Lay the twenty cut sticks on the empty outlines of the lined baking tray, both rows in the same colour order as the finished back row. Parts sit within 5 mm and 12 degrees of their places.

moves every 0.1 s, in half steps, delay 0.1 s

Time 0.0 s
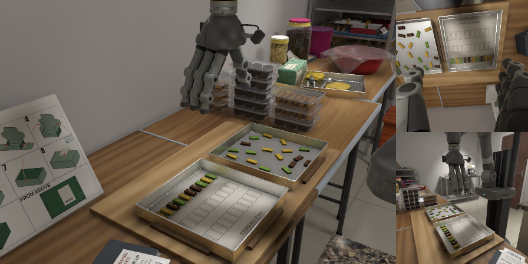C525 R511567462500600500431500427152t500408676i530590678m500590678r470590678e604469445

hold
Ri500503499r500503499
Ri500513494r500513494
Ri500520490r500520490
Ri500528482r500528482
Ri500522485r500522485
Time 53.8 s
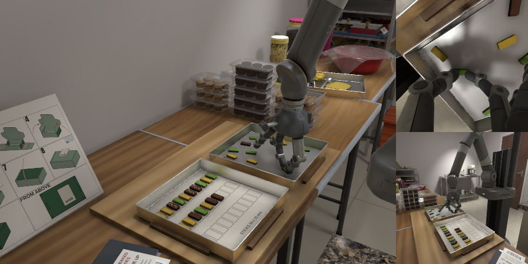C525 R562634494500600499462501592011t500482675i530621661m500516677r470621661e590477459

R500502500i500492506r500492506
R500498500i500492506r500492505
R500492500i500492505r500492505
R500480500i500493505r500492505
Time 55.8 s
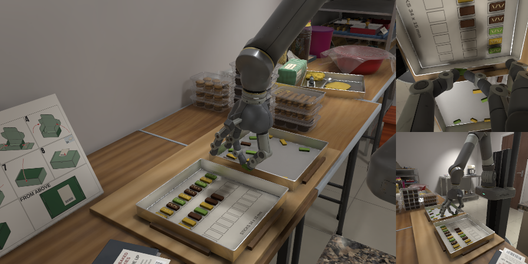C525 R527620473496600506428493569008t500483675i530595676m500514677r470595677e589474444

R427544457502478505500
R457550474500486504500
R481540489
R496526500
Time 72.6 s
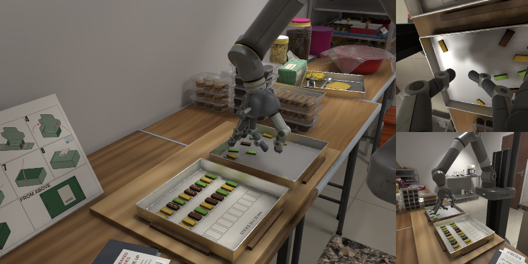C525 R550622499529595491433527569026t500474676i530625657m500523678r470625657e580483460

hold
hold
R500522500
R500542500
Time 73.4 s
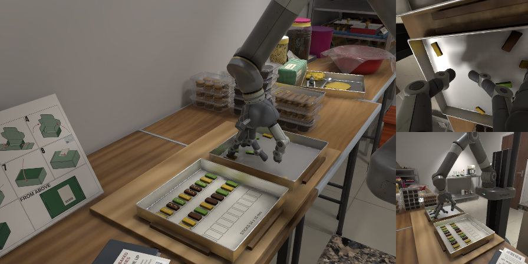C525 R551630499529595491433527569026t500474676i530626656m500523678r470625657e576487463

R516502474i500499501
R515500476
R508492486i500499501
R502482496i500499500
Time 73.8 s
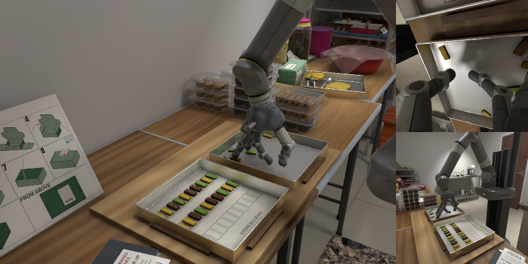C525 R554630494529595491433527569026t500474676i530627655m500523678r470625657e578485460

R487476510499498502500i500498501
R470474519500498509500
R443478534505498518500
R421484550506496525500
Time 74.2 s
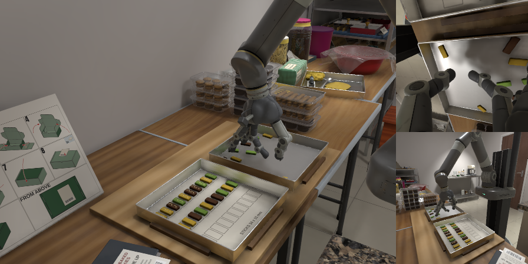C525 R549625496524597492431523569026t500474676i530624657m500523678r470625657e580483460

R411492557507494527500
R414500556507496527500
R434510541505498522500
R458520525504498515500
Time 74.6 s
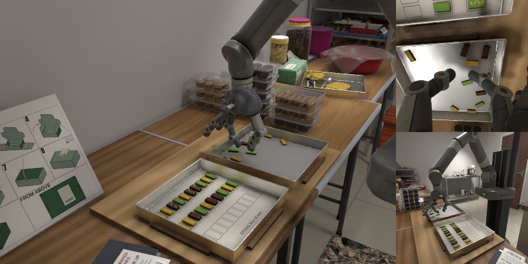C525 R530624508506600498426506567026t500474676i530624657m500523678r470625657e580485464

R481520513
R496516505
R500510500501500503500
hold
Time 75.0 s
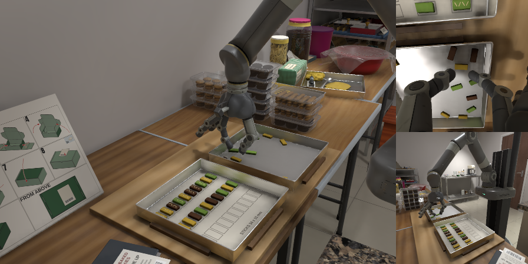C525 R526628511501600499425502566026t500474676i530624657m500523678r470625657e578487467

hold
R500518500t500504500m500496500
R497536501m500495500
R497534501t500505500
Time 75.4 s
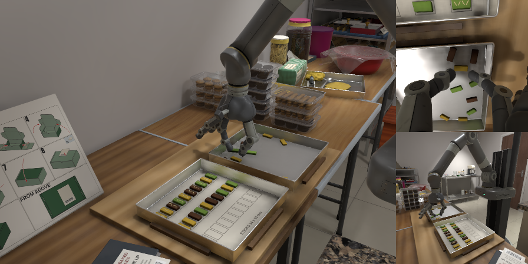C525 R526630510501600499425501567023t500476676i530624657m500522678r470625657e577488467

R500520500t500505500m500495500
Rt500504500m500495500
R500504500t500501500m500499500
Rt500503499i500499501m500494498r500498502
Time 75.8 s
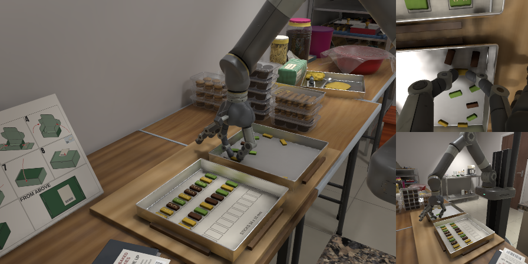C525 R526634511501600499425501567012t500481675i530624657m500516678r470625657e575490469

Rt500505499i500496504m500491497r500493506
Rt500505498i500493506r500492507
R501502498i500492506r500492507
R501498498i500492506r500492506
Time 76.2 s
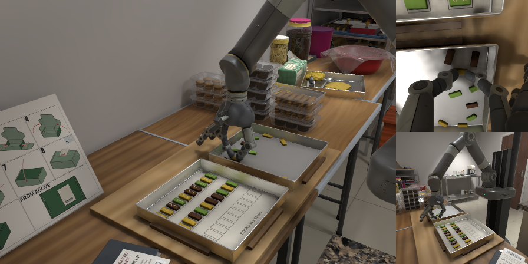C525 R526634511501600499425501567010t500481675i530620661m500515677r470619662e575490469

R500492500i500492506r500491506
R500480500i500492505r500493505
R500472500i500492505r500492505
R500478500i500492505r500492505
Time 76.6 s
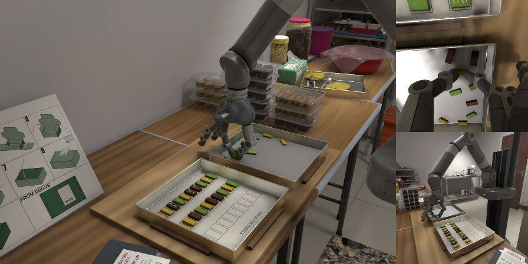C525 R526631511501600500425501566008t500482675i530610668m500513677r470610669e576489468

Ri500493504r500495503
Ri500493504r500496502
Ri500493504r500497501
R500498496
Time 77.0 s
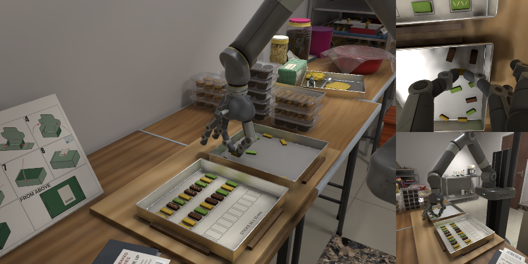C525 R526629511501600500425501566008t500482675i530602672m500513677r470602673e577488467

R497488483i500494503r500497502
R492474464502498501500r500495502
R483458431
R475454399503498503500r500498500
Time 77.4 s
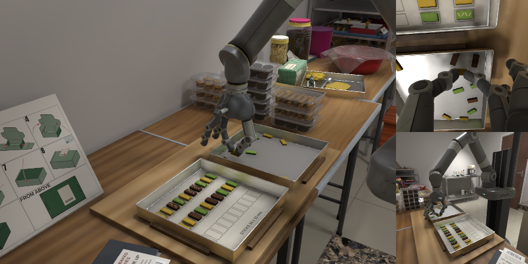C525 R524625505500600500425500566008t500482675i530595676m500513677r470598675e578486464

R471468378504496506500r500498501
R468486370504494506500
R467498367505494504500
R467500367505494504500e499490429
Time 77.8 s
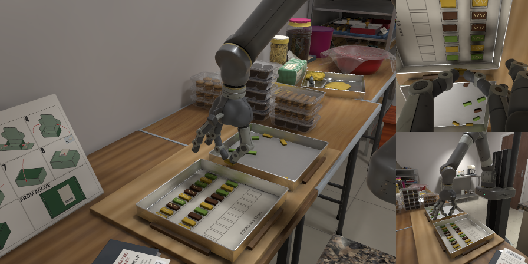C525 R517619478496600503423495563008t500482675i530595676m500513677r470595676e583479450

R468500365506494507500
R467500367505494509500
R469500368503494508500
R468504370504496506500
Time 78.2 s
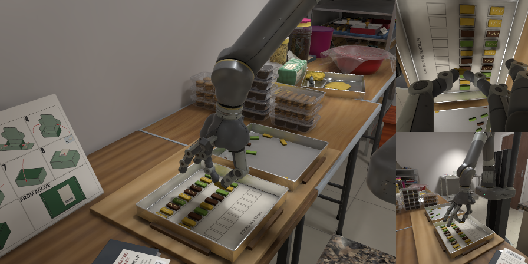C525 R510620449490599507421488560008t500482675i530595676m500513677r470594677e582478435

R469516377504496506500
R473528389502496505500
R481540419
R489548451501498503500
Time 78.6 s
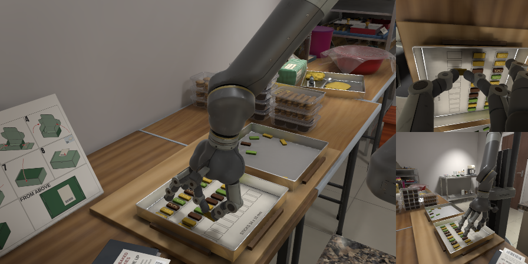C525 R504624423487599510420483557008t500482675i530595676m500513677r470594677e579481421

R495540478
R498526495
R499514502
R501510503
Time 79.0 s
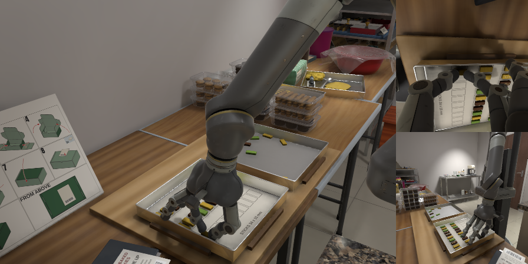C525 R502632419486598510419482556008t500482675i530595676m500513677r470594677e574486416

R502508501
hold
hold
hold
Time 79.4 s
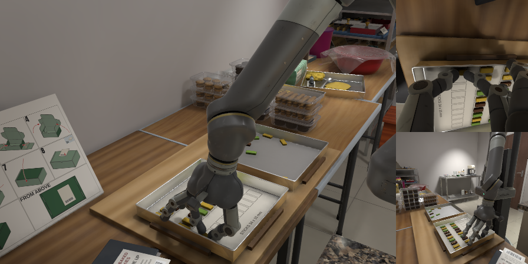C525 R502633419485598510419482556008t500482675i530596675m500513677r470594677e573486415

Rt500503499i500501500m500496498r500503498
Rt500499500i500506497m500502499r500515492
R502498501t500494501i500514492m500508501r500517491
R503486503t500492501i500517490m500510501r500521487
R516460509499502497500i500517489r500516489
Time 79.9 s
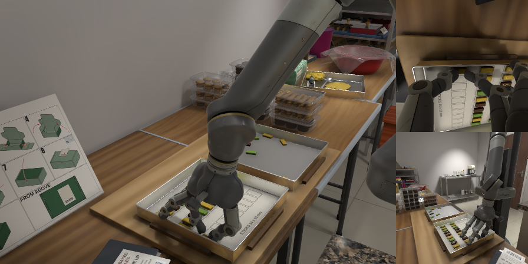C525 R503632419485598510419482556014t500480675i530605671m500517677r470609669e573486415

R534436517498502495500i500514490r500512490
R561418534497502492500i500511491r500508493
R590416549495504487500m500501500
R607442559495506482500
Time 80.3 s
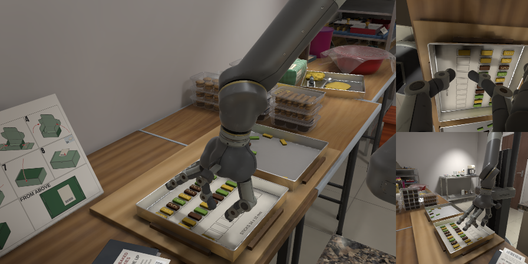C525 R513618424489599509420486558025t500474676i530622659m500523678r470623658e584478421

R614474564494506480500
R616494565493508477500
R616500565492510474500
R618502566492510474500
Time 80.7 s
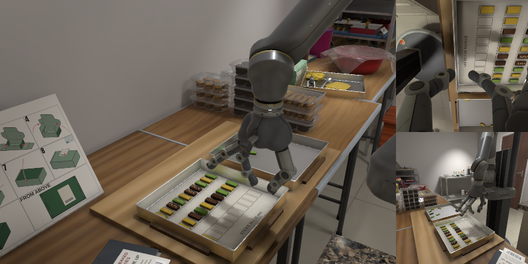C525 R538612438504600503422501562026t500474676i530625657m500523678r470624657e600470431

R618504566491508476500
R617508567492508479500
R616516565492508479500
R611530560494508480500
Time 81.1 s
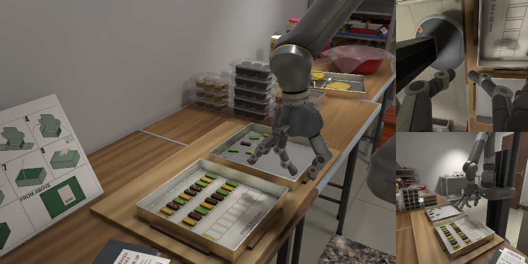C525 R564613452519598496427517567026t500474676i530625657m500523678r470624657e608467436

R602542556494506484500
R575538542497504488500
R548526526
R521512512502502496500
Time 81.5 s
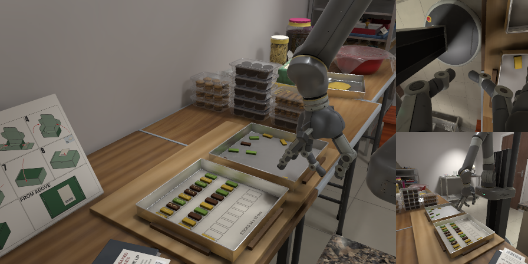C525 R583621462528595490432527568026t500474676i530625657m500523678r470624657e605468441

hold
hold
R500500500
R502504501
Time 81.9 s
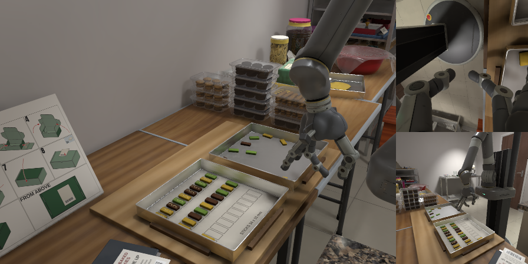C525 R584621463529595491433527569026t500474676i530625657m500523678r470624657e603469442

R501522503e470510500
R499540502
R497540501
R501528503
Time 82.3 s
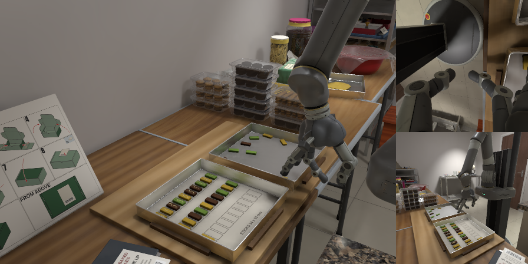C525 R584627463530595491433528569026t500474676i530625657m500523678r470624657e597471443

R509514509
R517504516i500499502
R519502522
R517500521
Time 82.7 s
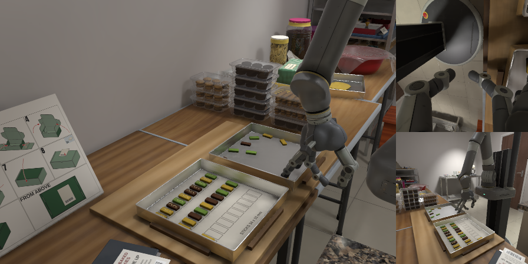C525 R587630466529595491433527569026t500474676i530626655m500523678r470624657e593473444

R510492513
R502484505499502497500
R492476508501516503500
R480474515503534508500i500501500
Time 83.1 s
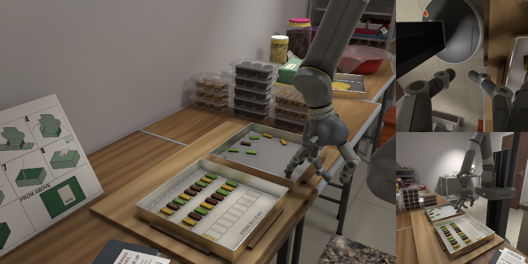C525 R588628468529595490434527570026t500474676i530624657m500523678r470624657e596472445

R460478530507558514500
R441486544512578516500
R424492552517588516500
R417498553518590514500
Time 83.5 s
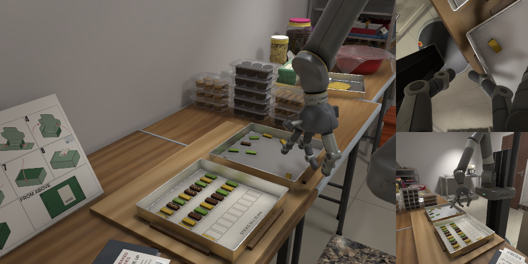C525 R577623476513598487473516595026t500474676i530624657m500523678r470624657e601470446

R426510544518584513500
R445520530518572508500
R469520515514546504500
R489516506507520503500
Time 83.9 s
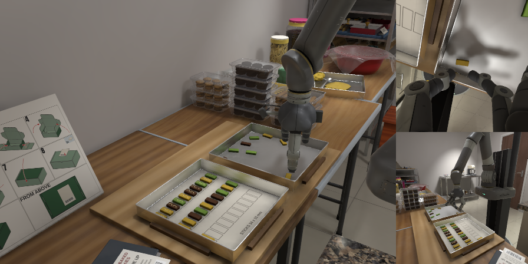C525 R563626484501600497531503595026t500474676i530624658m500523678r470624657e595472446

R497510501504506502500
hold
hold
hold
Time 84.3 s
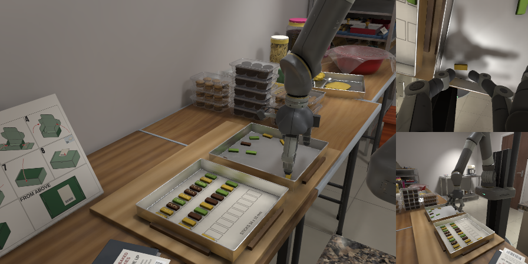C525 R562628485500600499536501593026t500474676i530624658m500523678r470624657e592473445

R500518500t500504500m500496500
R497534501t500505500
R497532501t500505500m500495500
R500520500t500505500m500495500
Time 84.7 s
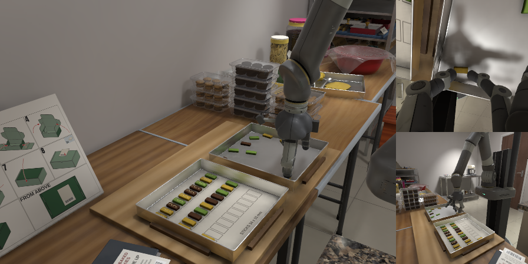C525 R562633485500600499535501594020t500477676i530624658m500520678r470624657e588475447

Rt500505500m500495500
Rt500502499m500498499
R500504500t500504499i500498502m500493498r500496504
Rt500505498i500493506m500491497r500493506
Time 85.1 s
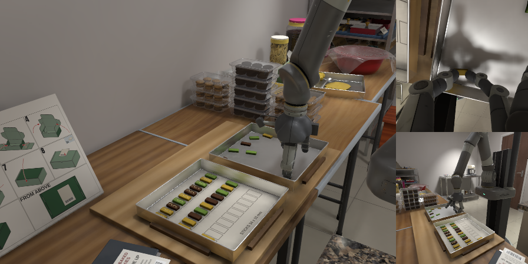C525 R562634485500600499535501594012t500482675i530624658m500517678r470624657e587476448

Ri500490508r500493506
R500502500i500491507r500492506
R500498500i500492506r500492506
R500492500i500492505r500492506
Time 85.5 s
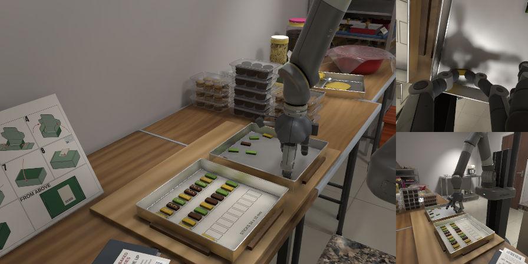C525 R562634485500600499535501594010t500482675i530614665m500515677r470616664e587476448

R502480501i500492505r500492505
R502472501i500493505r500492505
R500480500i500492504r500492505
Ri500495503r500492505
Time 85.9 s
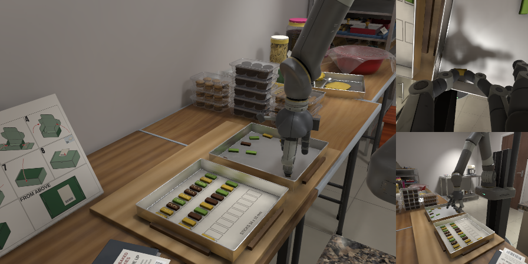C525 R562630485500600499535501594008t500482675i530606671m500514677r470606671e590475446

Ri500499500
Ri500497501r500497502
R501496498
R497486497500498500500
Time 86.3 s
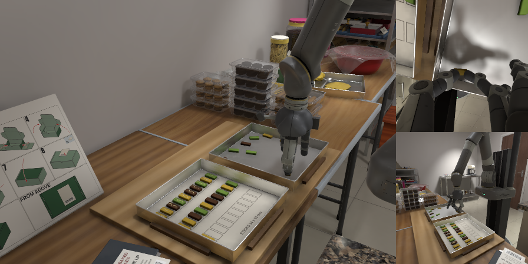C525 R562629485500600499535501594008t500483675i530601674m500514677r470600675e590474446

R492474492500496500500i500496502r500501499
R477460477500486500500
R460454456500474500500
R438468433500462500500i500498501r500498500
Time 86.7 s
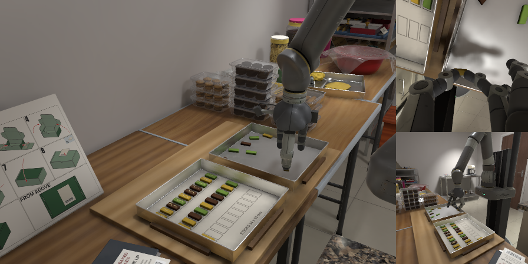C525 R558622481500600499528501596008t500483675i530596676m500514677r470601674e595472442

R420488414498452499500e485504465
R409498405498440499500r500496502
R406500401500432500500r500496502
R407500399497430501500
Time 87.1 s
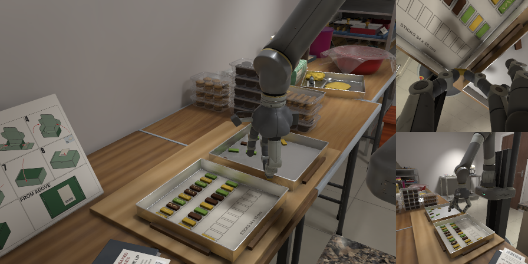C525 R540620462501600499488501599008t500483675i530595676m500514677r470598675e594472435

R405500399497430501500
R405502399497432501500
R409504400497436501500
R417518411497446501500
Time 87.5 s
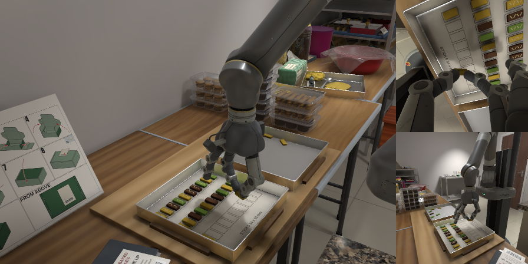C525 R520620440502600499439502580008t500483675i530595676m500513677r470595676e585476429

R430532425499458502500
R450544449499472502500
R469550471499484502500
R488542488499492502500
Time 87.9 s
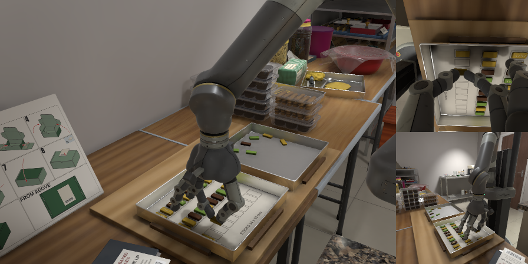C525 R506627425502600500419502559008t500483675i530595676m500513677r470595676e573485424

R496526498
R501514503
R501512503
R502508501
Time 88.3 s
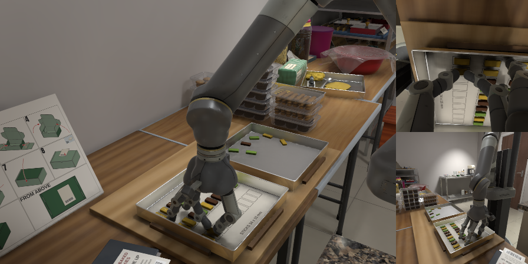C525 R505633424502600500418502557008t500483675i530595676m500513677r470595676e568488423

hold
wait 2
Rm500495498
Rt500501500i500507496m500498499r500507496
R500496500t500496500i500520488m500505500r500517491
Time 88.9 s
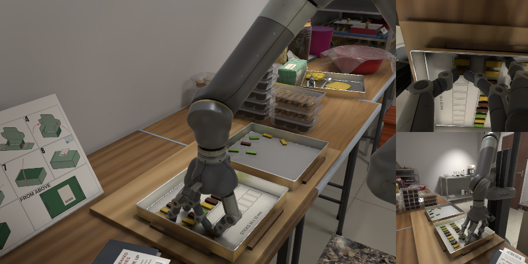C525 R505634424501600499418502557007t500483675i530595676m500513677r470595676e568489423

R501484503t500492501i500521487m500510501r500522486
R509460515t500492501i500516490r500520487
R521442536499500497500i500513490r500515489
R539440565498500495500i500510492r500509493
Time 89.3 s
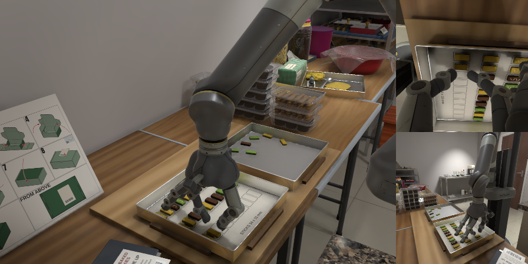C525 R507628426501600499418502557022t500476676i530617664m500522678r470619662e571486424

R555454592499500493500
R563474609500500491500
R567492615499498488500r500501499
R568502618499498488500e509494539
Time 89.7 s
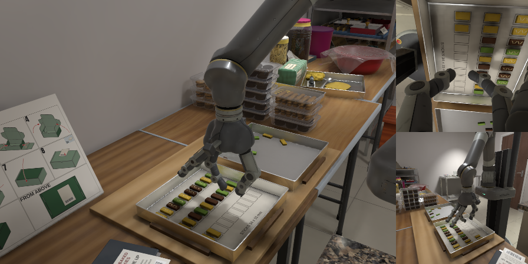C525 R519619447506600498418506557025t500475676i530625657m500523678r470624658e580479433

R568502618499500488500
R569500616499500487500
R569502616501500487500r500502498
R569502616501500487500
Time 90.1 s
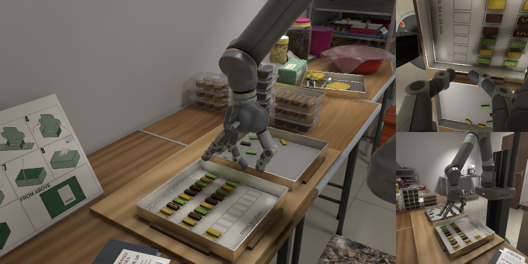C525 R534620473515599497419514556025t500475676i530625657m500523678r470623658e582478442

R569500616500500489500
R568500618499500488500
R569502616499500487500
R567502615500500489500
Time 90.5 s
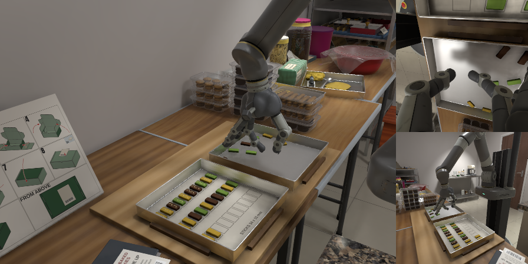C525 R550620499523597496420522556025t500475676i530625657m500523678r470623659e582480453

R566502613501500492500
R559502599501500492500
R545506575
R526506545502500496500
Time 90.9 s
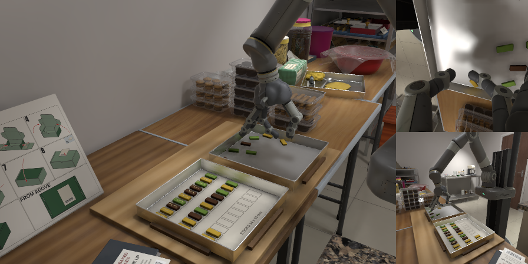C525 R563620521529595495422527556025t500475676i530625657m500523678r470623659e581484464

R511506520
R502504505
hold
hold
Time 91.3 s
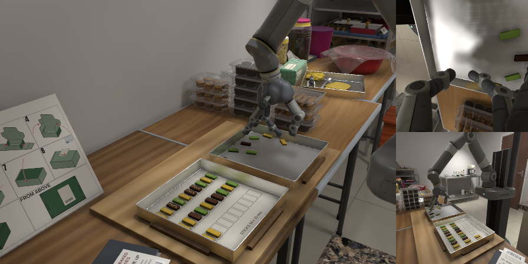C525 R566622526530595496422528556025t500475676i530625657m500523678r470623659e580486468

hold
R501520498
R501540498e477520507
R501542498
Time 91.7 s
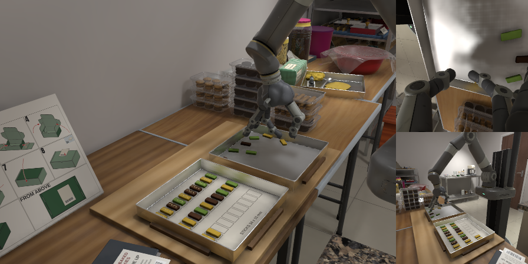C525 R566625525531595496422527556025t500475676i530625657m500523678r470623659e580487468

R501530498
R508514488
R515504476
R519502467i500498502
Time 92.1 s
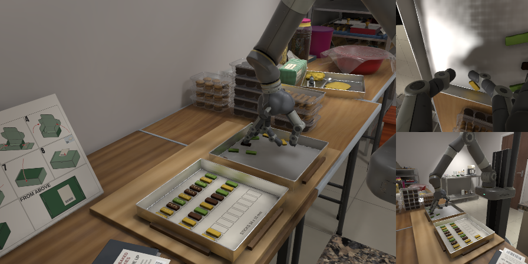C525 R567630524530595496422527556025t500475676i530627655m500523678r470623659e576489470

R519500471i500497502
R512492483
R502482495i500497503
R487476505499496502500i500499501
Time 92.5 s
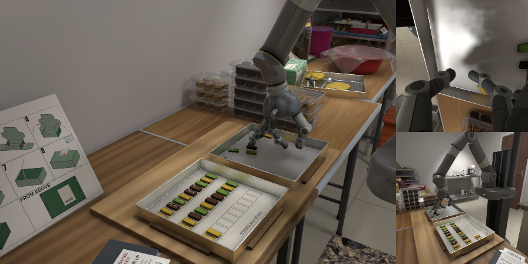C525 R570629519530595496422527556025t500475676i530624657m500523678r470623659e579486467

R467474514500492509500i500501500
R438478525501486518500
R413486533501482527500i500503497
R400504538500480529500i500503497
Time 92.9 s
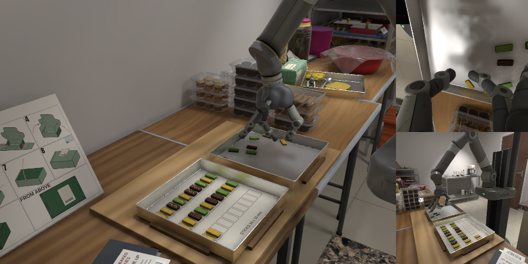C525 R560624522521598499415519550025t500475676i530623659m500523678r470623659e582484466

R403516540499480528500
R427520531498486523500i500503497
R456518520500492515500
R481510509500496509500
